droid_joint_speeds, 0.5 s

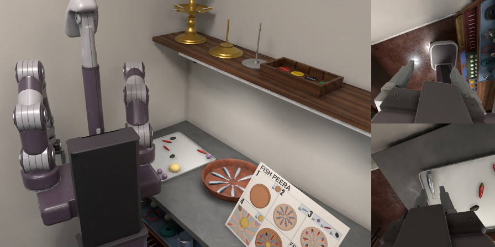R joints 17 35 28 92 0 25 -24, 438 -309 60, 0 0 -100, 11 -99 0, 33. L joints -14 3 34 127 1 17 -1, 293 129 136, -1 0 -100, -26 -97 0, 94. Torso joints 741. Base. Camera -1173 246 1118, 78 -40 -48, -45 -89 3

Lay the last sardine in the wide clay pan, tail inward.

[-0.01, 0.14, 0.02, -0.09, 0.00, -0.05, -0.04, 0.68, 0.00, 0.00, 0.00, 0.00, 0.00, 0.00, 0.00, 0.00, 0.000, 0.000, 0.000, 0.000]
